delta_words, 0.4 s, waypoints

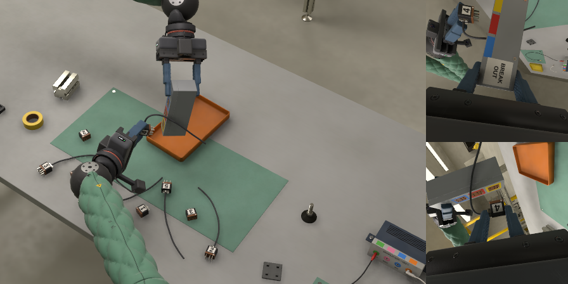R -140 1189 1058, 41 20 89, -30 95 -8, 30. L -39 1104 1109, 5 60 -80, 97 18 19, 56. Camera 1411, 2 76 65, 100 -3 0

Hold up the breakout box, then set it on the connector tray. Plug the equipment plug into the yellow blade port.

R right 4 down 1 away 1 tipaway 2 ccw 5 tipright 5 close 30 L left 6 up 3 near 10 tipnear 4 ccw 3 tipleft 2 close 10
